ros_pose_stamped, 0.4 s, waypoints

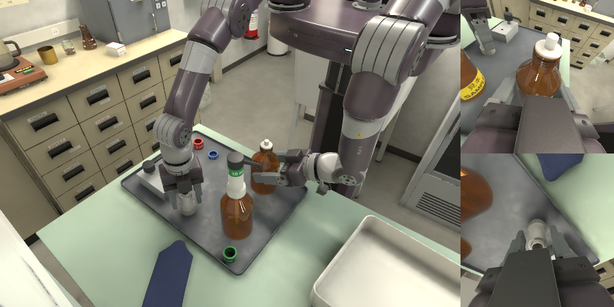R 581 -98 45, 1 0 -100, 88 -48 1, 52. L 379 0 78, 20 -88 -42, -97 -23 0, 77. Base. Camera 840 329 633, -53 -53 -67, -69 73 -3
right_pose: {position: {x: 0.5815, y: -0.0978, z: 0.0449}, orientation: {x: 0.861, y: 0.508, z: 0.002, w: 0.003}}
right_gripper: {position: 0.0523}
left_pose: {position: {x: 0.3790, y: -0.0001, z: 0.0777}, orientation: {x: 0.661, y: -0.523, z: 0.421, w: 0.336}}
left_gripper: {position: 0.0773}
base: {forward: 0.0000, left: 0.0000, turn_left: 0.000}

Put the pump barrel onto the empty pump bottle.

right_pose: {position: {x: 0.5814, y: -0.0978, z: 0.0449}, orientation: {x: 0.861, y: 0.508, z: 0.002, w: 0.003}}
right_gripper: {position: 0.0283}
left_pose: {position: {x: 0.3790, y: -0.0002, z: 0.0776}, orientation: {x: 0.662, y: -0.525, z: 0.419, w: 0.332}}
left_gripper: {position: 0.0713}
base: {forward: 0.0003, left: 0.0006, turn_left: 0.000}
